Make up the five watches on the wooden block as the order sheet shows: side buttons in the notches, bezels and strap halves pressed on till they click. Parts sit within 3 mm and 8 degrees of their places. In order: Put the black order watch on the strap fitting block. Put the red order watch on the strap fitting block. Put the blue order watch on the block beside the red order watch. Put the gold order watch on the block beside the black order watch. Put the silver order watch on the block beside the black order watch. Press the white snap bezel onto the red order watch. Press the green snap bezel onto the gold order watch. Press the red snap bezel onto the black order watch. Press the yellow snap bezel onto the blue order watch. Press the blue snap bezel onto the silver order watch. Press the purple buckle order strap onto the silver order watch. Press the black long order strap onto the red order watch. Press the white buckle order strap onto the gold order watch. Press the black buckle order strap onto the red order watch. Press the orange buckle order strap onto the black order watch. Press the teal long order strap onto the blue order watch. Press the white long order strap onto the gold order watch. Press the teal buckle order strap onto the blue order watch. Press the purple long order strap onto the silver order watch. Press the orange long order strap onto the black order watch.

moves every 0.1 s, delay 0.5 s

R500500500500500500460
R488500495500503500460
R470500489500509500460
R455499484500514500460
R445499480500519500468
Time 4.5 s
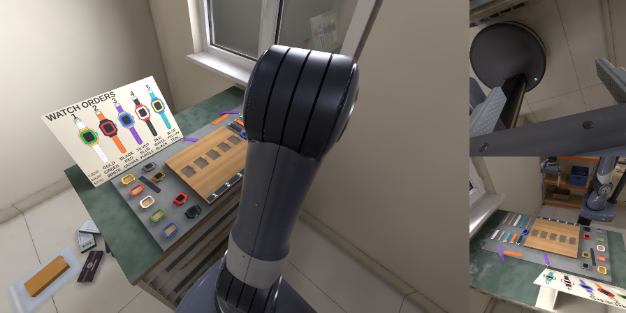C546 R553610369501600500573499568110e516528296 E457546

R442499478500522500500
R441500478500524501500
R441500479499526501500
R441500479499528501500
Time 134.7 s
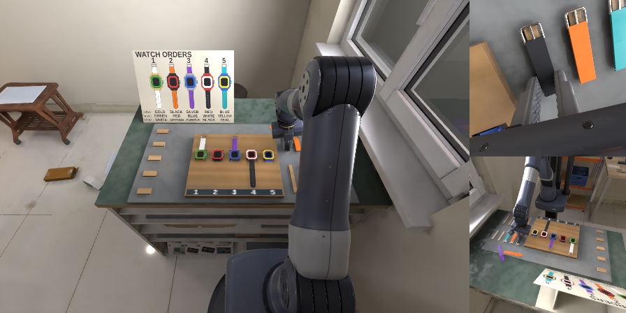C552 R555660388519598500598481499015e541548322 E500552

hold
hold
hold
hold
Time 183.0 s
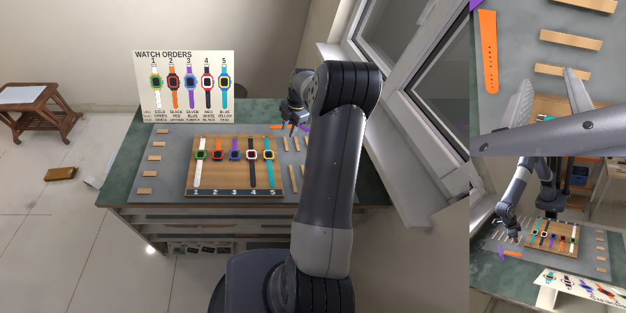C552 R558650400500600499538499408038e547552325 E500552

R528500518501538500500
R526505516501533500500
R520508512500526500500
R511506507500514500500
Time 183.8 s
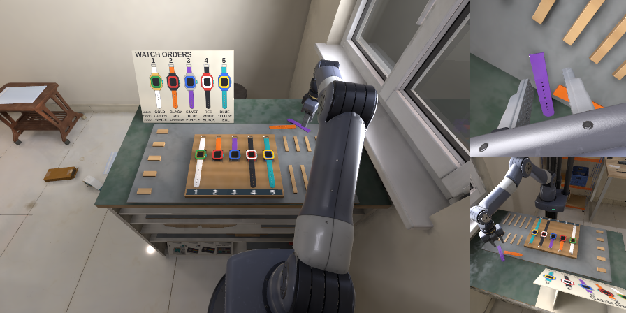C552 R580651414499600499432499427038e559568336 E500552

hold
hold
R499499499
hold
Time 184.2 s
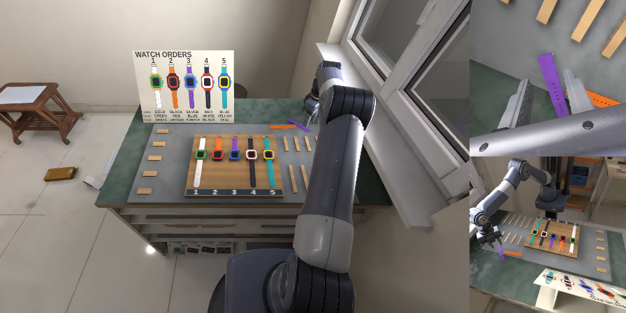C552 R582653416499600500427499432038e560572337 E500552

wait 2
R500507498500501499496
R499515497501501498500
R499517497
R500514498
R500511499
R500507499
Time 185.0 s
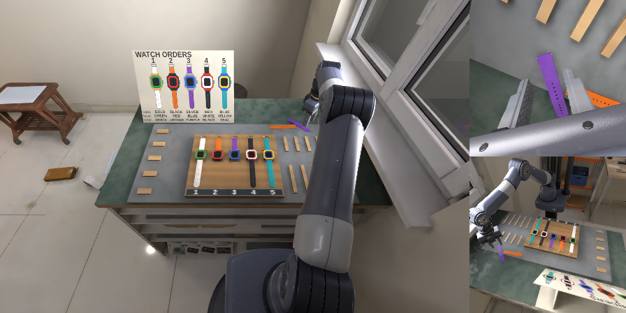C552 R582653416499600500427499432038e560571337 E500552

R500504499
hold
hold
hold
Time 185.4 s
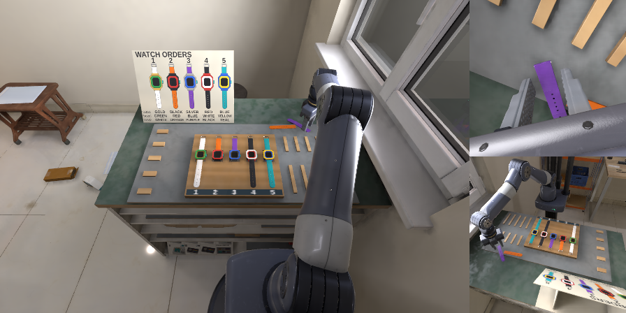C552 R582659415500600500426501432034e560572338 E500552

R500499499500500500477
hold
hold
hold
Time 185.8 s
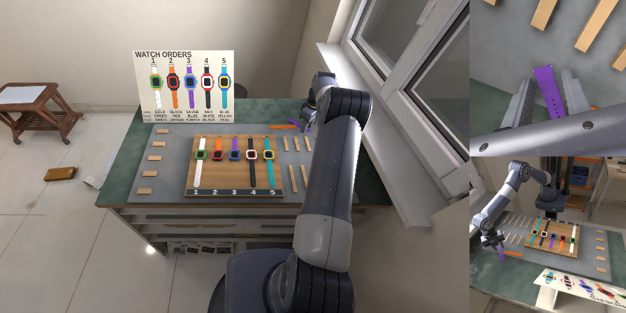C552 R582662415500600500426500432034e560573338 E500552

hold
hold
hold
hold
R500489500
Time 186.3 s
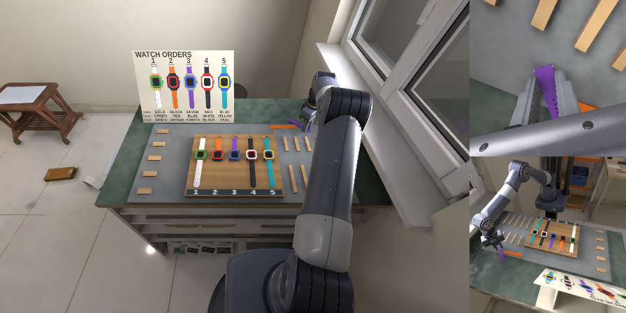C552 R582662415500600500426500432020e560573338 E500552

R500478500
R500473499
R500473499
R500472499
R500469499
R499457499500499500500
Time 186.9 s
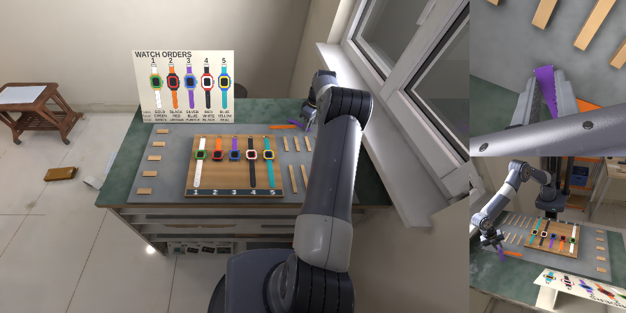C552 R582659415500600500426501432019e560573338 E500552

R496449496500495500500
R480455485500483500500
R463470472500471500500
R452484464500463500500
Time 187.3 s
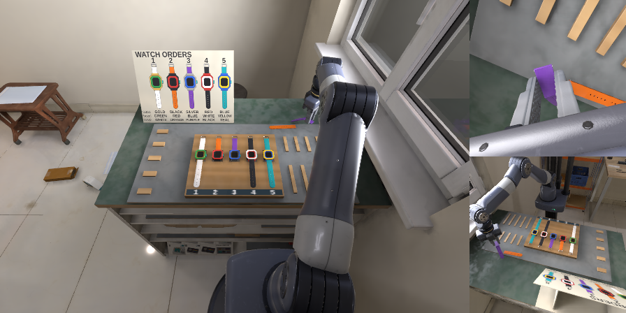C552 R582647415500600500426501432019e559568336 E500552

R449494461500460500500
R450499462499458500500
R452500463499457501500
R454500465499457501500
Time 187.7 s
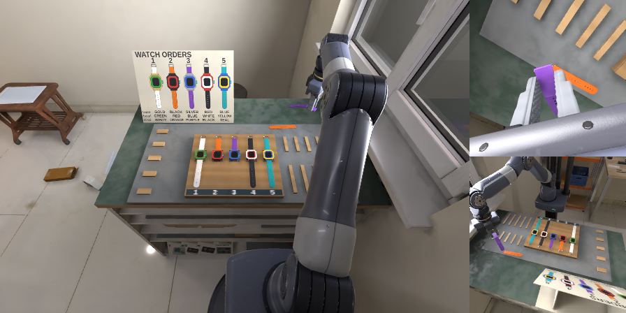C552 R575628411500600501440501420019e556560331 E500552

R455499466500457501500
R455499466500457501500
R455499465499457500500
R454499465499457500500
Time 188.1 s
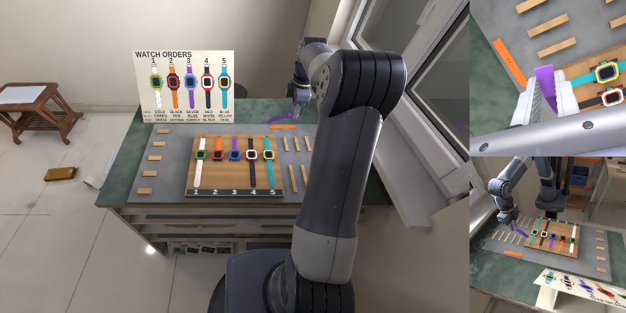C552 R554626395501600501497501400019e546543316 E500552

R452499464499457501500
R450500462500459501500
R451502462500461501500
R461513470500468501500
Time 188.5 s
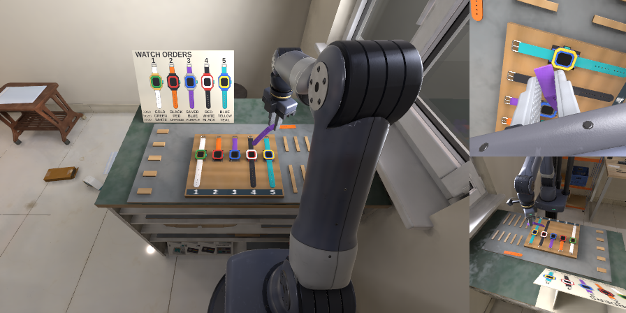C552 R534626381500600501558500419019e538535304 E500552

R472526478499476500500
R485532488499487500500
R496530497
R501528503
